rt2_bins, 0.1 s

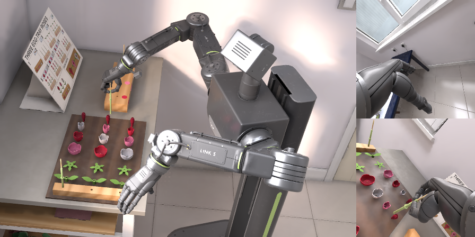R 424 -403 190, 5 0 -100, 100 -6 5, 0, tips 15 30 91, 16 45 92, 6 37 55, -8 35 49, -18 34 45. L 483 272 353, 0 0 -100, -94 -34 0, 81, tips 13 10 103, 18 -89 104, 3 -90 105, -11 -90 102, -24 -88 86. Base. Camera 726 1116 1402, -28 -71 -65, -95 29 10

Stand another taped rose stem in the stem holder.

0 121 110 128 128 127 119 255 128 128 128 128 128 128 128 128 128 128 128 128 128 128 128 128 128 128 128 128 128 0 128 128 128 128 128 128 128 128 128 128 128 128 128 128 128 128 128 128
